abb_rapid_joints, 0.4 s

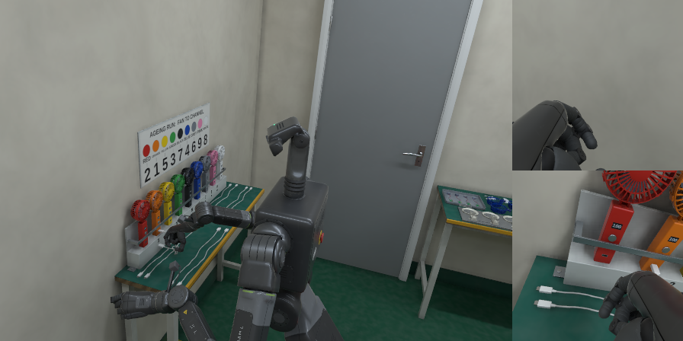R joints 28 29 -38 109 17 -78 68, 491 -128 107, 8 32 -94, 95 -30 -2, 15, tips 17 26 107, 17 68 108, 7 43 74, -10 40 66, -21 39 60. L joints -9 40 -19 130 -22 -56 103, 437 248 163, 67 -33 -67, -66 -67 -34, 12, tips 17 -28 107, 17 -66 108, 7 -44 74, -10 -40 66, -22 -40 59. Torso joints 351. Base. Camera -197 1015 1023, 27 -88 -38, -94 -32 7
T_ROB_R: MoveAbsJ [27.6,28.9,-38.3,109.2,16.9,-77.9,68.3], vmax, fine, tool0;
T_ROB_R: g_MoveTo 15.3;
T_ROB_R: Set_thumb [16.9,25.5,106.7];
T_ROB_R: Set_index [17.1,68.2,107.7];
T_ROB_R: Set_middle [6.6,43.4,74.4];
T_ROB_R: Set_ring [-9.9,40.4,65.9];
T_ROB_R: Set_little [-21.1,39.1,59.6];
T_ROB_L: MoveAbsJ [-8.5,39.6,-18.8,130.3,-22.0,-56.1,103.4], vmax, fine, tool0;
T_ROB_L: g_MoveTo 12.0;
T_ROB_L: Set_thumb [16.8,-28.0,106.8];
T_ROB_L: Set_index [17.3,-66.3,107.7];
T_ROB_L: Set_middle [6.6,-43.6,73.8];
T_ROB_L: Set_ring [-9.8,-40.3,66.1];
T_ROB_L: Set_little [-21.8,-39.5,59.1];
Set_torso [351.2];
Set_base [0.0,0.0,0.0];

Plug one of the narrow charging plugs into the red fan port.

T_ROB_R: MoveAbsJ [32.5,27.6,-42.5,104.8,26.8,-75.4,55.0], vmax, fine, tool0;
T_ROB_R: g_MoveTo 15.1;
T_ROB_R: Set_thumb [17.0,25.6,106.7];
T_ROB_R: Set_index [17.0,68.9,107.7];
T_ROB_R: Set_middle [6.7,43.5,74.1];
T_ROB_R: Set_ring [-10.0,40.4,65.4];
T_ROB_R: Set_little [-21.6,39.1,60.0];
T_ROB_L: Set_thumb [16.8,-28.1,106.8];
T_ROB_L: Set_index [16.9,-66.1,107.6];
T_ROB_L: Set_middle [6.6,-43.7,73.9];
T_ROB_L: Set_ring [-9.8,-40.3,66.2];
T_ROB_L: Set_little [-21.3,-39.5,58.4];
